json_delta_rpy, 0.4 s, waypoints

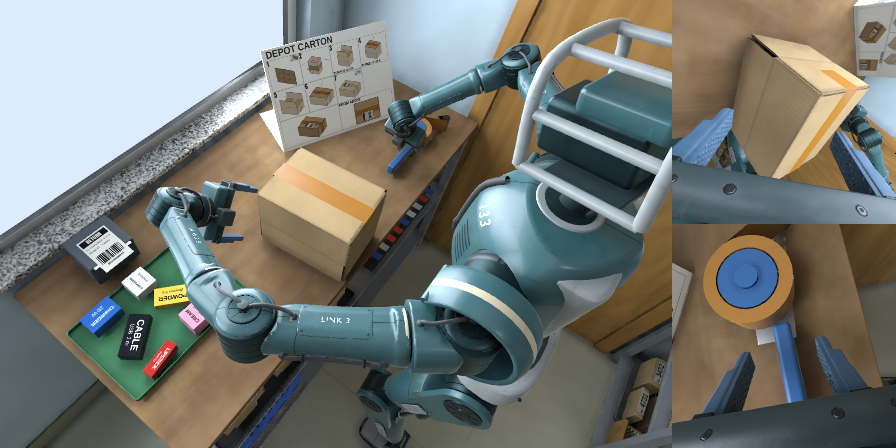R 447 -403 74, 0 -49 -87, -100 -2 1, 64. L 557 172 216, -15 -71 -69, 22 -71 68, 101. Base. Camera 100 554 1038, 28 -49 -82, -79 -60 9

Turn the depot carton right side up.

{"right": {"position": {"x": 8.4, "y": 57.5, "z": 32.1}, "rotation": {"roll": 24.9, "pitch": 1.5, "yaw": 0.9}, "grip": 0.68}, "left": {"position": {"x": -33.0, "y": -2.2, "z": -17.8}, "rotation": {"roll": -6.8, "pitch": 20.7, "yaw": 12.3}}, "base": {"forward": -0.1, "left": 0.0, "turn_left": 0.0}}
